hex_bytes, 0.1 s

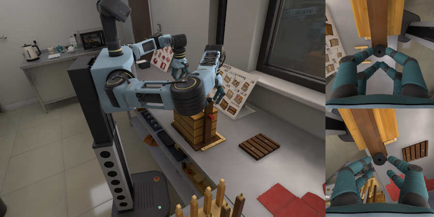R 186 451 737, 0 100 0, 99 0 14, 34, tips 19 -25 131, 19 25 131, -19 25 131, -19 -25 131. L 64 452 994, 0 100 0, -92 0 -39, 19, tips 20 17 130, 19 -18 130, -19 -3 131, -19 6 131. Base. Camera 753, -5 54 84, 100 9 0

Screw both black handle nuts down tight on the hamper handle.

800800800800800800B10800800800800800800800800800800800800800800800800800800F5C800800800800800800800800800800800800800800800
